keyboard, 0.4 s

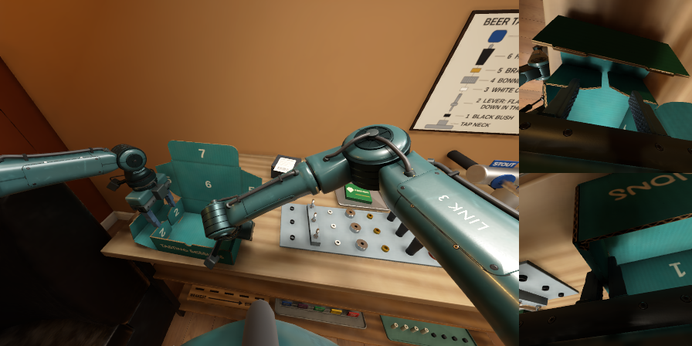R -64 464 328, 9 87 49, -98 -1 20, 9. L -305 430 373, 10 99 1, 18 -3 98, 71. Base. Camera 512, 0 59 81, 100 0 0

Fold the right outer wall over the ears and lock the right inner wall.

R> a1 f25
